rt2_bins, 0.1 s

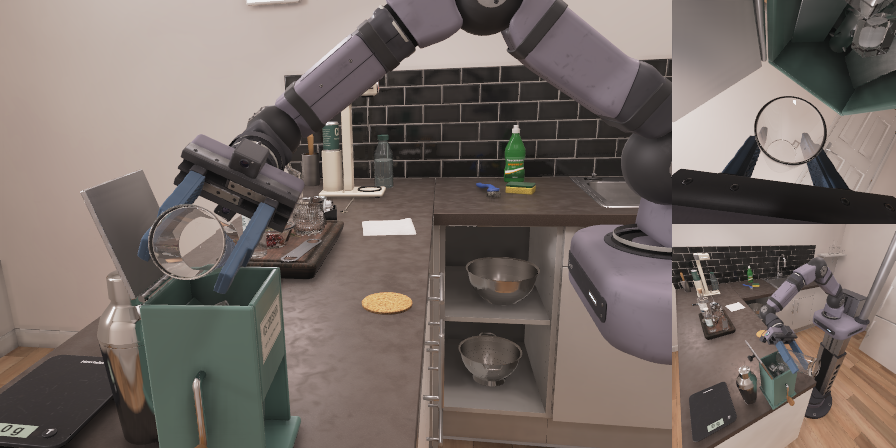R 551 294 292, 2 95 -30, -88 -12 -45, 61. Camera 331 728 445, 19 -95 -26, -98 -18 -4

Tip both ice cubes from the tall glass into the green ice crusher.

0 128 128 128 128 128 128 165
